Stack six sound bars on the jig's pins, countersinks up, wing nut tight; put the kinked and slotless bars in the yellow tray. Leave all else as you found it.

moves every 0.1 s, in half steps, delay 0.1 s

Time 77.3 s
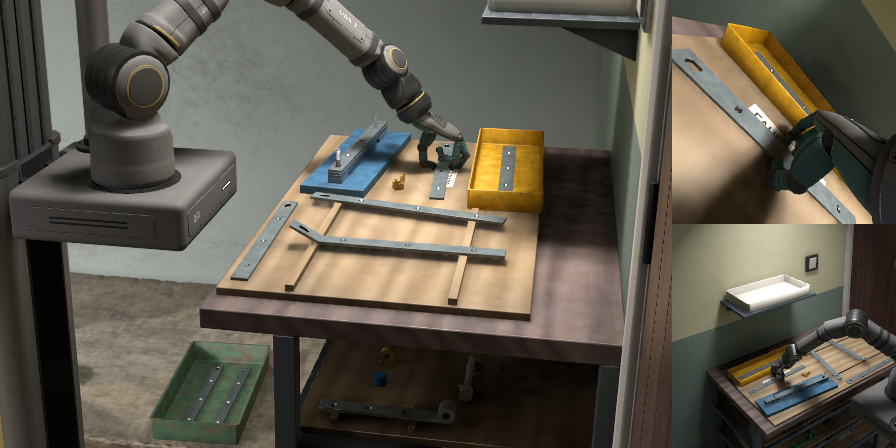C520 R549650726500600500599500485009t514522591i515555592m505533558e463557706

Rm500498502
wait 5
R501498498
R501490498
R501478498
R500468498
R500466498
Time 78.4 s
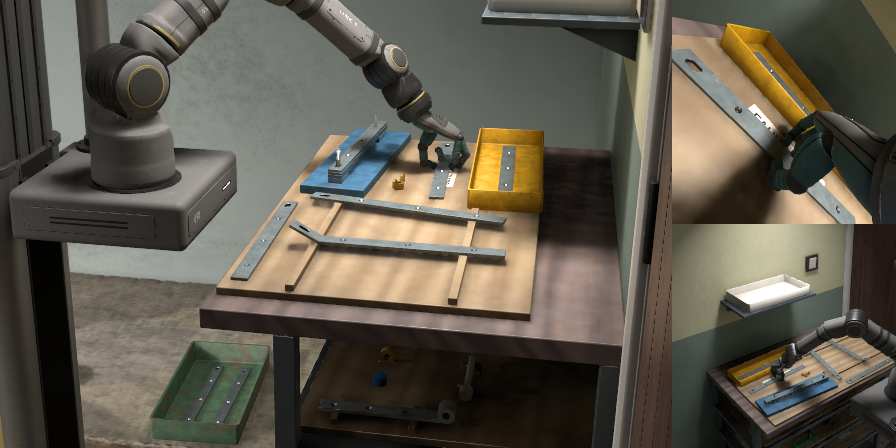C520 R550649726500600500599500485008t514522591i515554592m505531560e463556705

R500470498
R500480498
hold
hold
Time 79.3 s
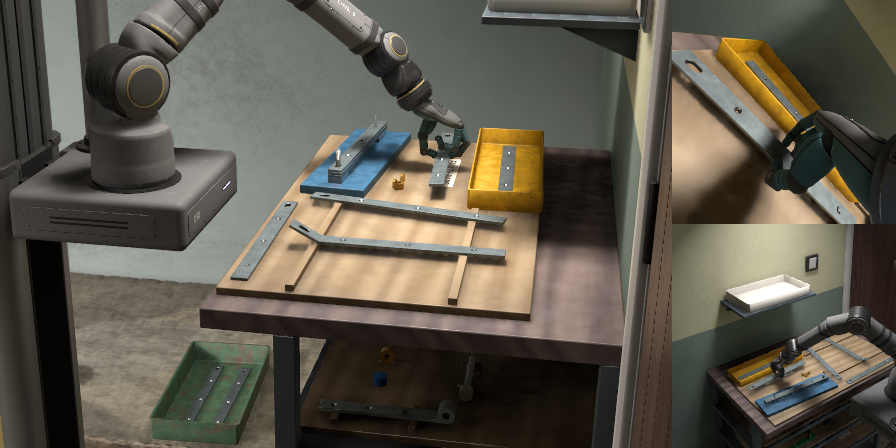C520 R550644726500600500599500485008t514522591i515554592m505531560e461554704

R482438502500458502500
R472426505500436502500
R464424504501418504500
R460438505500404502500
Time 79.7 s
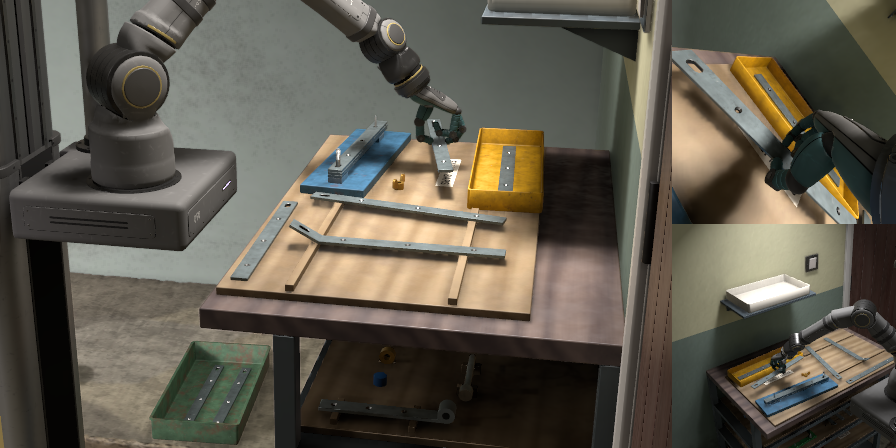C520 R547637726499600500600501505008t515522591i515554592m505531560e460548696

R458456506500398502500
R457472508500394502500
R457482508502394501500e542538373
R457486508502394501500e546554384
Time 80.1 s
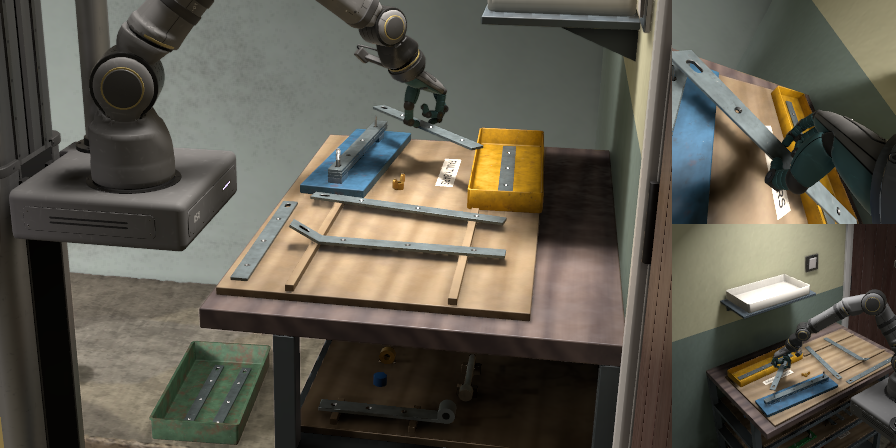C520 R540630727497600498583504555008t515522591i515554592m505531560e462545675

R459488508502394501500e549566404
R459488508502394501500e549570431
R457492508503394503500
R457494508501394504500
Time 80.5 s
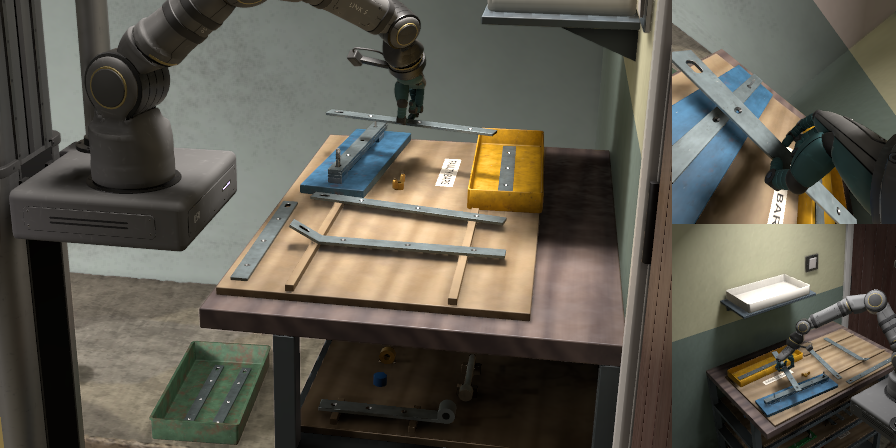C520 R533629729497600496538505592008t515522591i515554592m505531560e469554660

R454496507500394502500
R454498507499394502500
R452498507499396502500
R453498509499396502500
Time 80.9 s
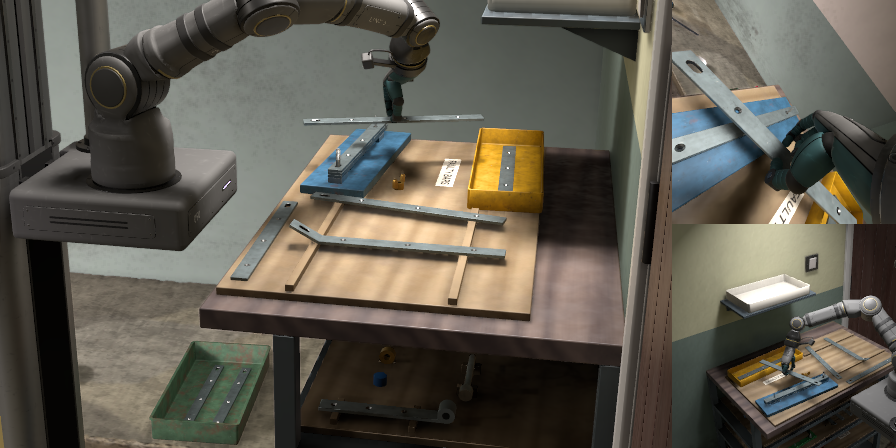C520 R527628730499600495488505599008t515522591i515554592m505531560e476564658

R453498509498396500500
R453498509498396500500
R454498507496398501500
R458502506496410501500
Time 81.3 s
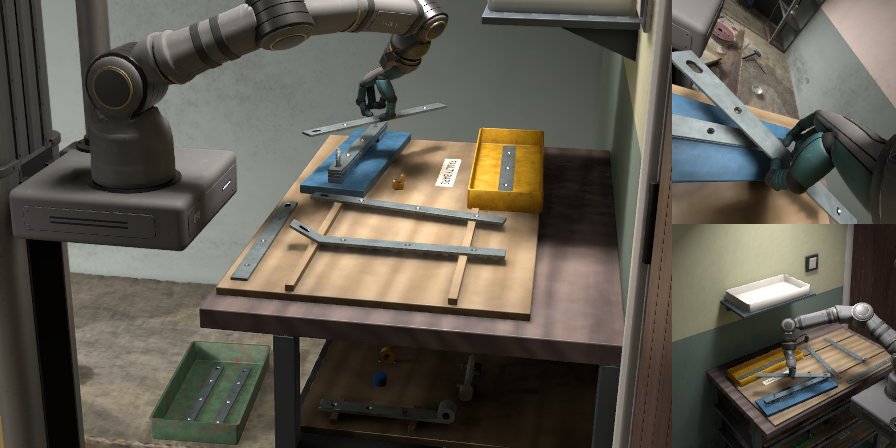C520 R519628732503600494430506571008t515522591i515554592m505531560e481570666

R466506504498426500500
R476510504498450500500
R486512501500470500500
R494508499
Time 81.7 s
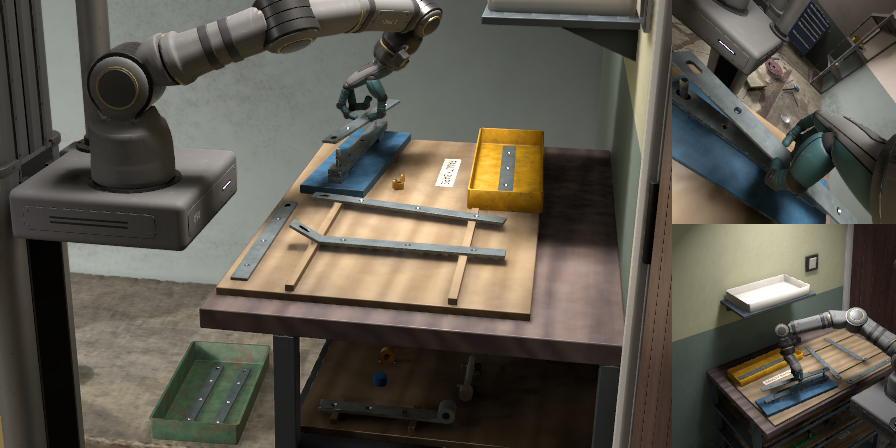C520 R513629733505600494406507534008t515522591i515554592m505531560e483573673

R496504499500494500500
R498500499
hold
hold
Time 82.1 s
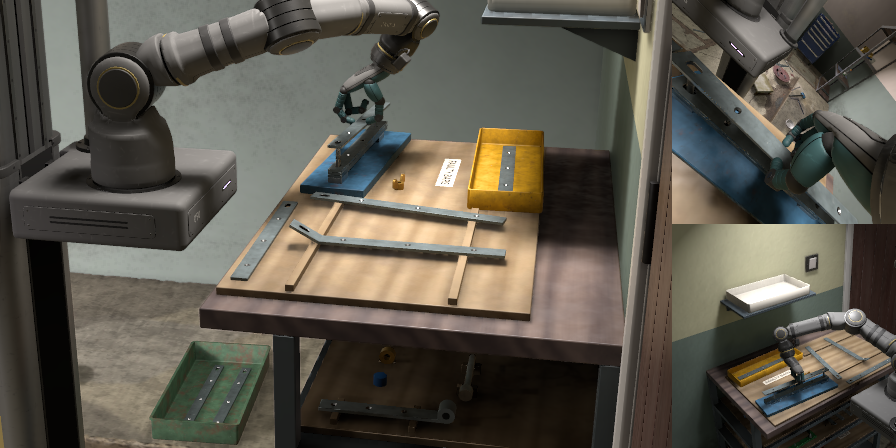C520 R513631733506600494404507528008t515522591i515554592m505531560e483574675

R499498496500500498500
R497502497497498497500
R497504497497498495500
R497504497494498493500
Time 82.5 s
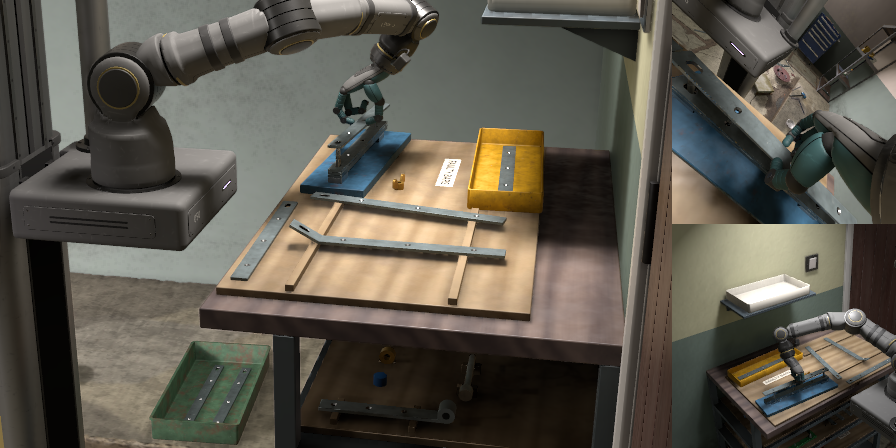C520 R513631733506600494404508527008t515522591i515554592m505531560e483573674

R498502499497498495500
R498502499
R500508498
R499514496502500500500
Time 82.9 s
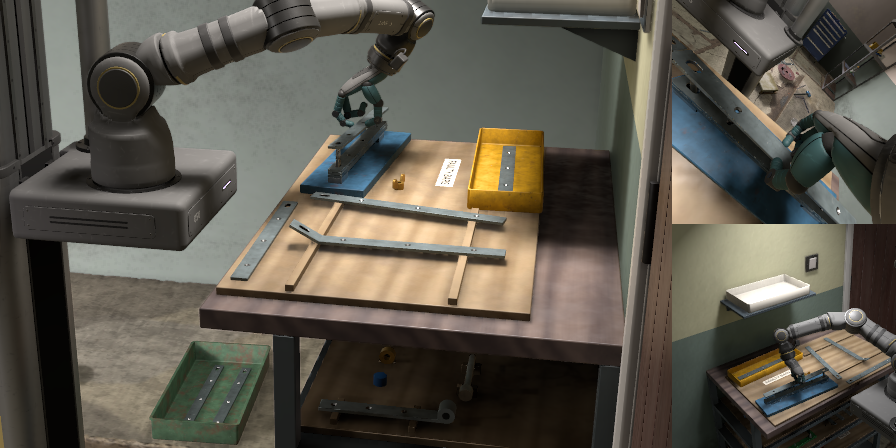C520 R512632733509599492404511526008t515522591i515554592m505531560e483573675

R499520496504500499500
R500524498
R500526498504500499500
R500522498504500499500
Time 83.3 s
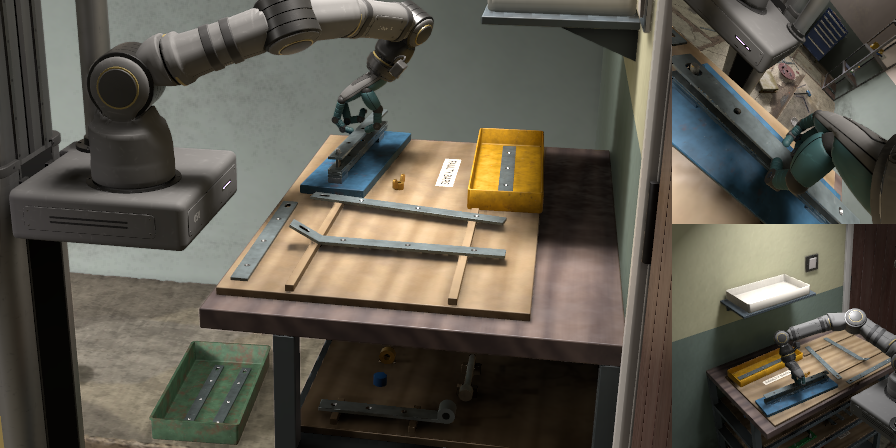C520 R512635733510599493404511526008t515522591i515554592m505531560e483574674

R500516498
hold
R500504498
hold
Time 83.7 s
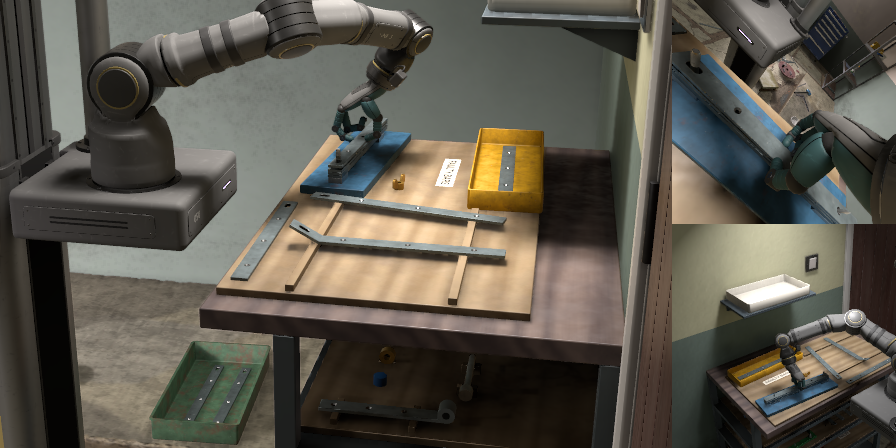C520 R512639733510599494404511526008t515522591i515554592m505531560e484575673

R500498498
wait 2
Rt500506497i501494497
Rt500499500i500499500
Ri500501500
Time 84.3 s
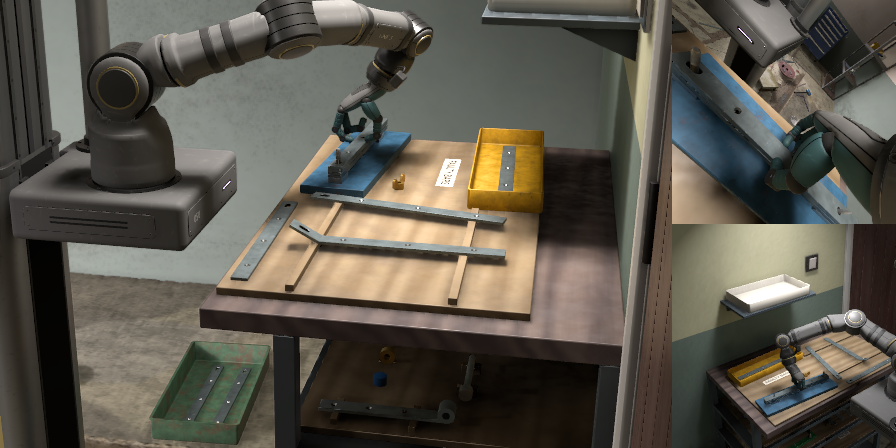C520 R512639733510599495404511526008t515522592i515554592m505531560e484575673

Rt500498500i500502500
Rt500497500i500503500
Rt500497500i500503500
Rt499496500i499506500m500502501
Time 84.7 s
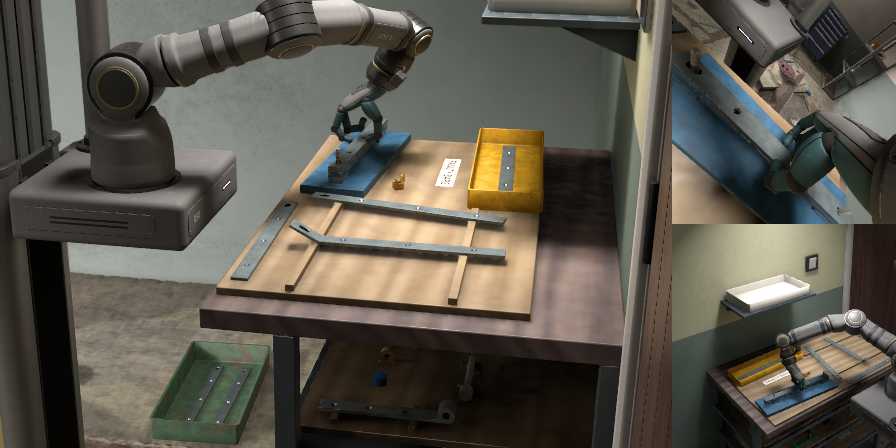C520 R512639733510599495404511526012t515519592i515556592m505531560e484575673

Rt499498499m501504502
Ri499503499
Rm500504502
Rt500501500
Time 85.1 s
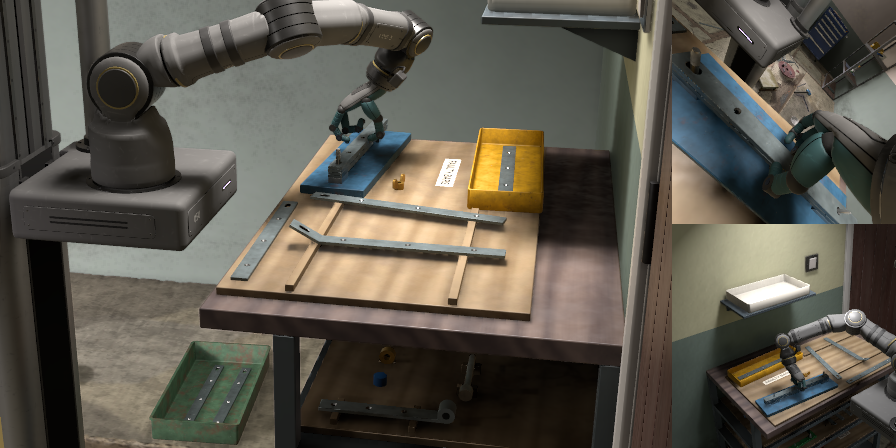C520 R512639733510599495404511526018t514517591i514561592m505534562e484575673

hold
Rm500501500
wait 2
R500490492500504500500e499502488
R501480479500508500500
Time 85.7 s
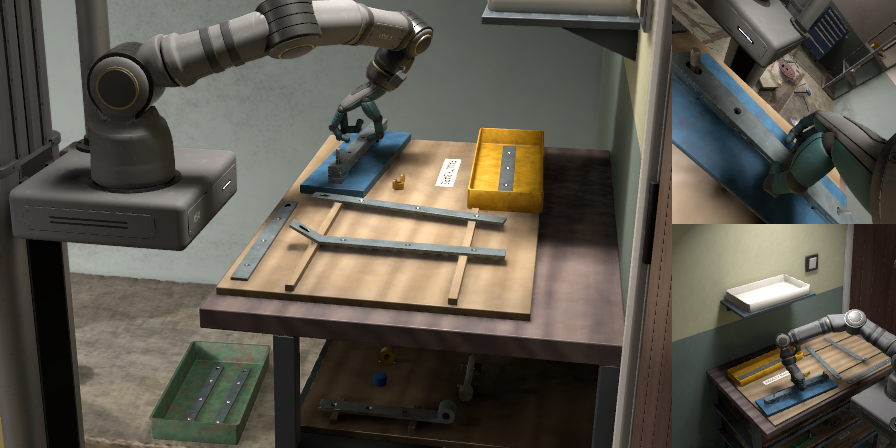C520 R512639733510599495404511526019t514518591i514561591m505537562e484575673

R506462447500520502500
R510448411502536501500
R516452367503554503500
R518466331505568505500
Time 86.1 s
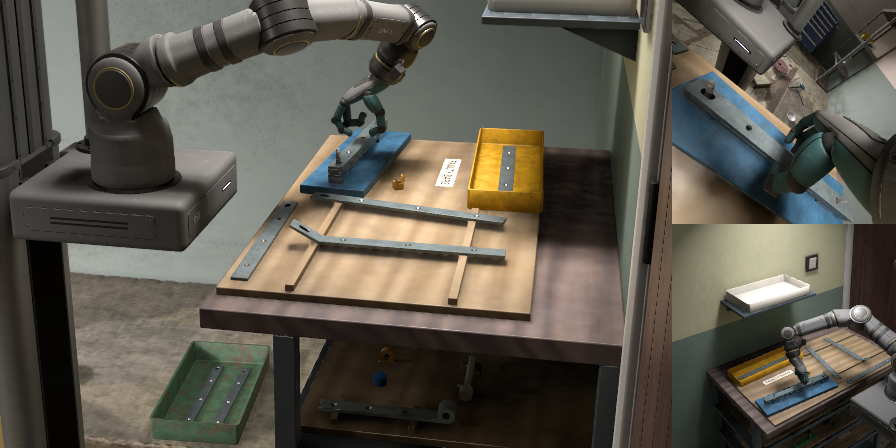C520 R513634727509599494407511535019t514518591i514561591m505537562e482572666

R518482309505578505500
R520492298505582505500
R519496294505584505500e405480379
R521498294505586505500e408490397
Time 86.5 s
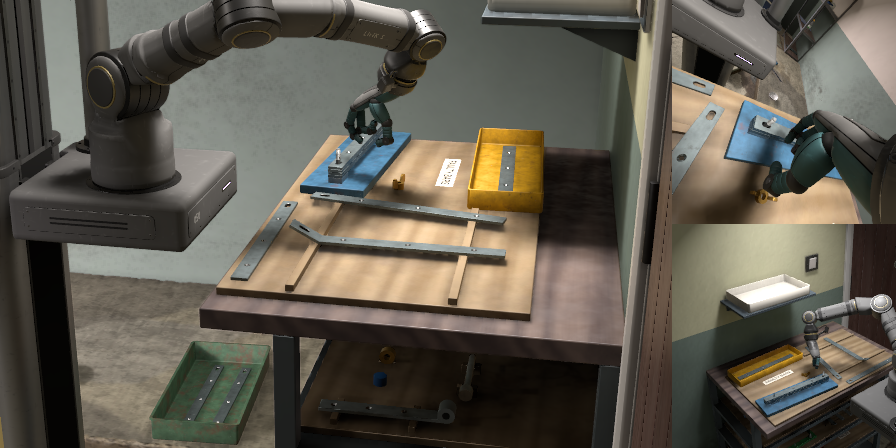C520 R516630698505600494428508569019t514518591i514561591m505537562e470565643

R520502292505586503500e409498411
R520506292504584501500
R521520294506584501500
R518536300506580501500
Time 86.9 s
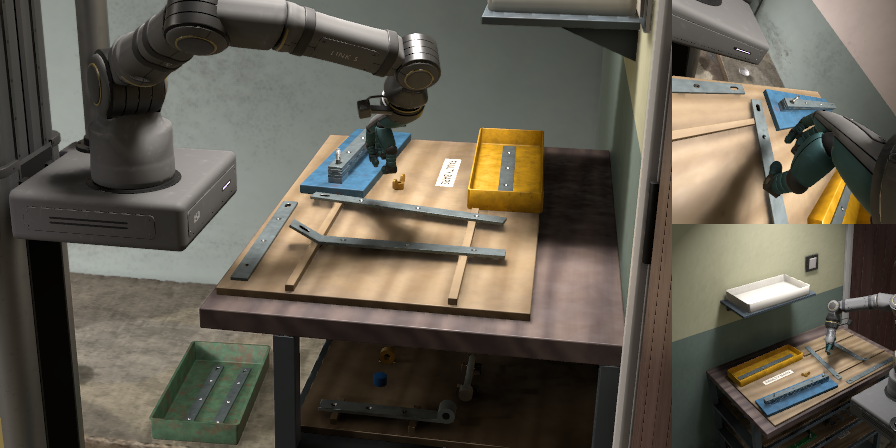C520 R520630661501600497474503597019t514518591i514561591m505537562e456564628

R515552322504572499500
R512558353504560499500
R508550397502542500500
R506536437500526500500
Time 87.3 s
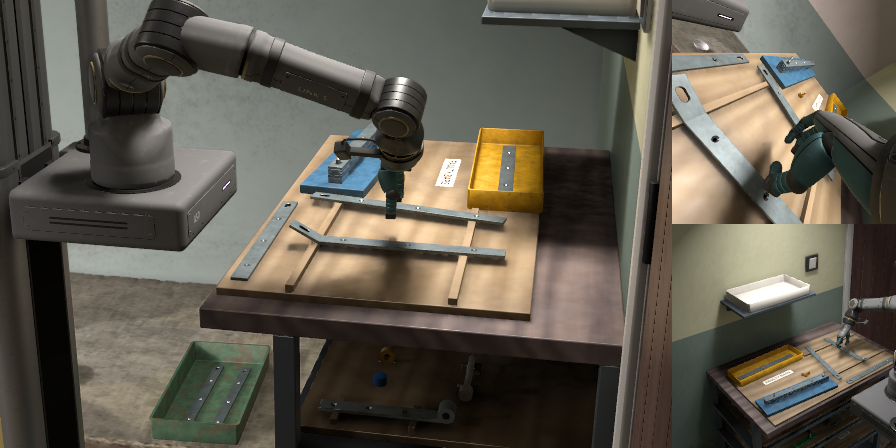C520 R522638633500600500514500599019t514518591i514561591m505537562e448569620

hold
R502508489
hold
hold
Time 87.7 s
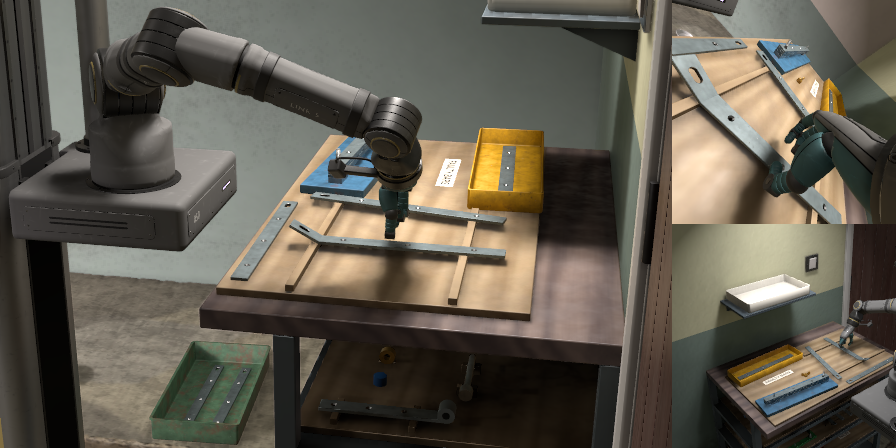C520 R522642627500600500522500598019t514518591i514561591m505537562e447572618

hold
hold
hold
R502500501
R503500503
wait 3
